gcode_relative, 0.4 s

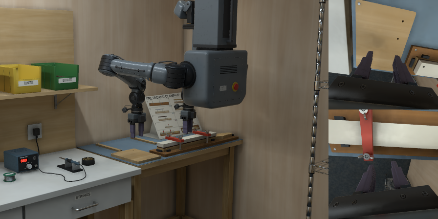R 317 -164 1026, 0 1 -100, 23 -97 0, 38. L 432 124 1025, 0 0 -100, -1 -100 0, 48. Base. Camera -1492 1838 1588, 70 -70 -16, -71 -71 1

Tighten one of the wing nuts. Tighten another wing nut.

T1 G91 G1 X8.6 Y-91.5 Z0.4 A-0.5 B-0.2 C37.4 S16.0
T2 G91 G1 X-1.7 Y-87.9 Z1.7 A-0.1 B0.0 C-1.8 S15.8
